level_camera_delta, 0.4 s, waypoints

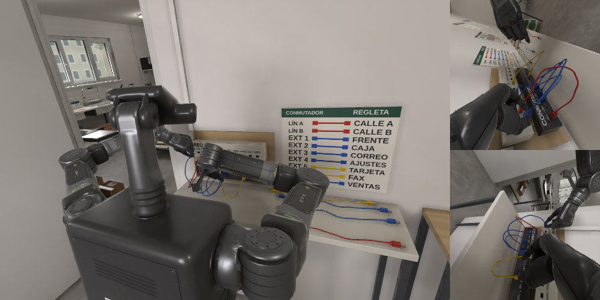R -72 431 810, 44 77 47, -73 0 68, 9, tips 15 30 124, 15 64 126, 7 44 74, -10 41 66, -21 39 60. L -210 402 1016, 25 80 55, -92 1 40, 1, tips 14 -36 124, 15 -61 126, 7 -44 66, -10 -42 58, -21 -41 53. Base. Camera 1456, -4 36 93, 99 10 0

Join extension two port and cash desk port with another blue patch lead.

R500499500500500500500t500500500i500500500m500499500r500499499l500500500 L510506516500500501499t501495498i501506498m500500499r499499498l501500499 B500500500
